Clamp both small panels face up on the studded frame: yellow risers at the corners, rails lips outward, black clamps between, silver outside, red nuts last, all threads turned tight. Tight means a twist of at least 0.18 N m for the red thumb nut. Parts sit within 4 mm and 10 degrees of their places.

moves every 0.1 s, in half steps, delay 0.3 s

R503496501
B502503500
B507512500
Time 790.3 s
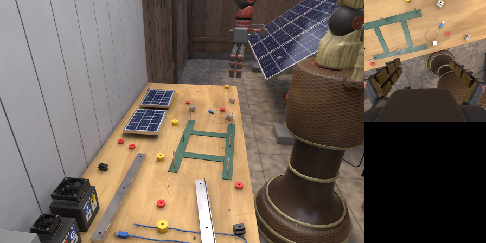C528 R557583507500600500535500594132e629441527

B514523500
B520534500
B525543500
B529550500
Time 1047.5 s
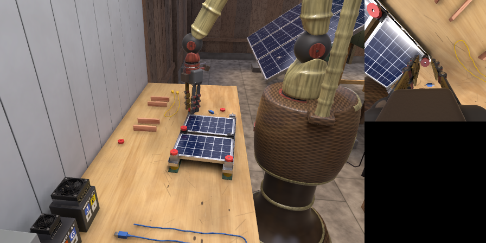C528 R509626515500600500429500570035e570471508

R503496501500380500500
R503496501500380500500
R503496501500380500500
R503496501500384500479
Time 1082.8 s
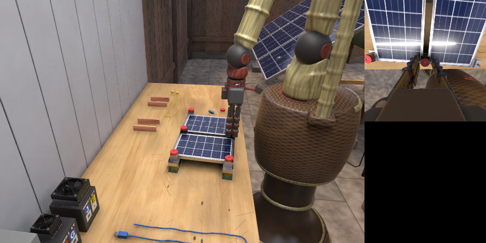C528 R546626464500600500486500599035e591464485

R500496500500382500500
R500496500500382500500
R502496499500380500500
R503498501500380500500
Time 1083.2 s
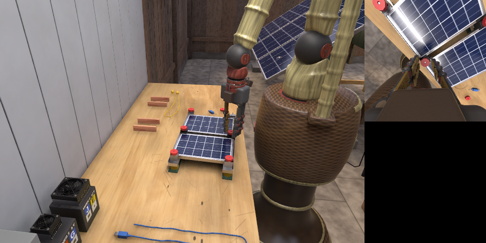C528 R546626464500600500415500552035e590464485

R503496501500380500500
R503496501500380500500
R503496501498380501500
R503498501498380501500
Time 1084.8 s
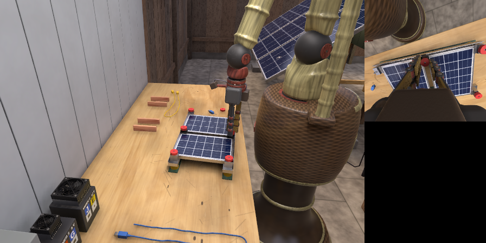C528 R546626464500600500453500412025e591464485

R503496501500620500500
R503496501500620500500
R503496501500620500500
R503496501500620500500
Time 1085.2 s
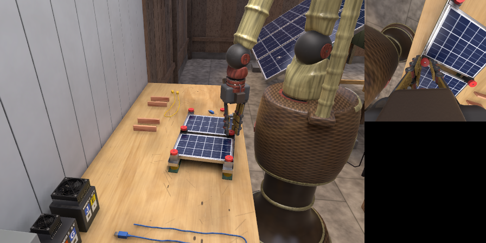C528 R546626464500600500402500481024e590464485

R503496501500620500500
R503496501500620500500
R503496501501620502500
R503496501501620502500
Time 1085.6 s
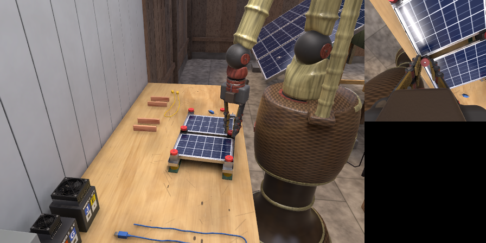C528 R546626464500600500430500572024e590464485

R503496501501620502500
R503496501501620502500
R503496501501620502500
R503496501501620502500
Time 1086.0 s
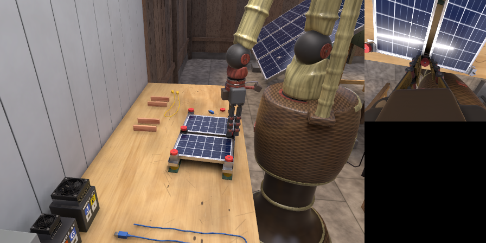C528 R547626464500600500512500599024e590464485

R503496501500618500500
R503496501500618500500
R502496499500620500500
R502498499500622500500
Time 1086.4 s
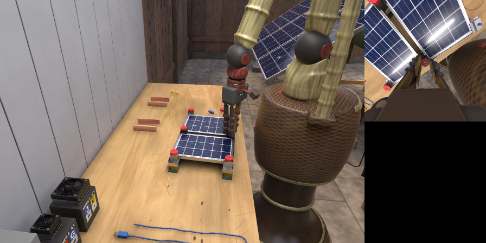C528 R547626464500600500584500554024e591464485

R502498499500620500500
R502498499500616500511
R502498499500600500500
R502496499500578500500
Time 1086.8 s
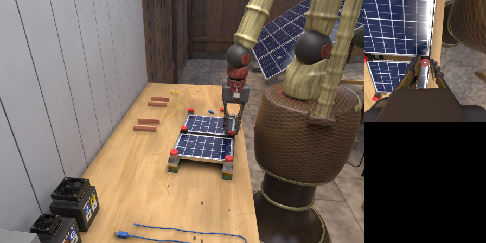C528 R547626464500600500595500469024e591464485

R503496501500544500500
R503496501500516500500
R503498501
hold
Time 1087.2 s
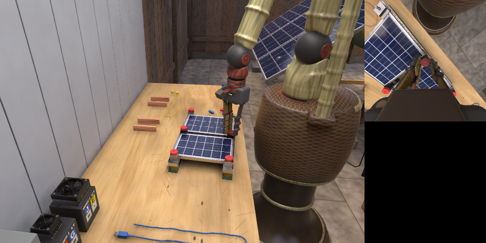C528 R547626464500600500563500423027e591464485

hold
hold
R504496502500472500500
R504496502500440500500
R501496502500412500500
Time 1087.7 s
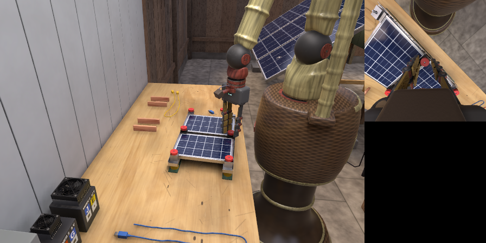C528 R547626464500600500562500422035e591464485

R501498502500394500500
R503498501500386500500
R503496501500384500500
R501496502500384500500
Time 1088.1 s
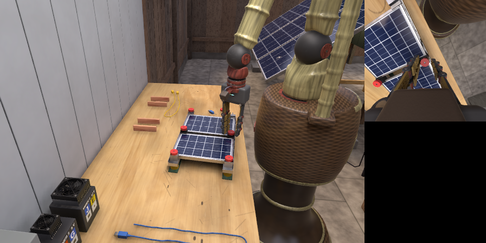C528 R547626464500600500592500460035e591464485

R502496503500384500500
R501496502500384500500
R503496501500384500500
R503498501500384500500
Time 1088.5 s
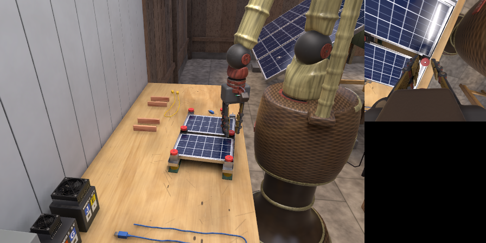C528 R547626464500600500594500533035e591464485

R501498502500384500500
R501496502500384500500
R501496502500384500500
R503496501500384500500
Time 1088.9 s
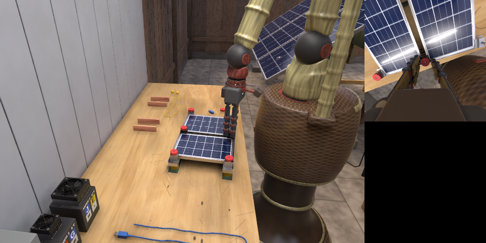C528 R547626464500600500526500597035e590464485

R503498501500384500500
R503498501500384500500
R503496501500384500500
R502496499500384500500
